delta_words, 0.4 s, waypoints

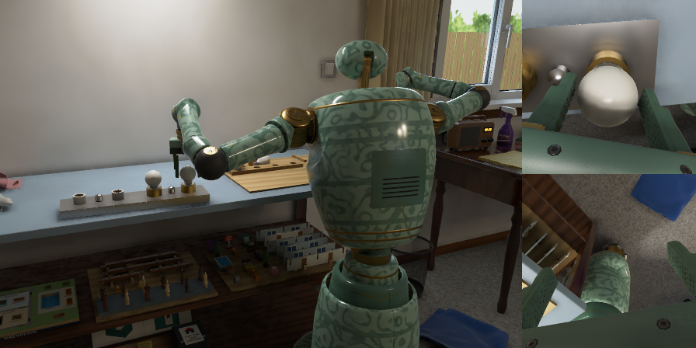R 597 351 1904, -1 100 0, 100 1 -6, 110. L -241 431 1467, 0 100 0, 100 0 8, 62. Base. Camera 522, 0 28 96, 100 -1 0

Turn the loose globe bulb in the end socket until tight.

R right 0 open 1 L away 1 ccw 49 B500500500
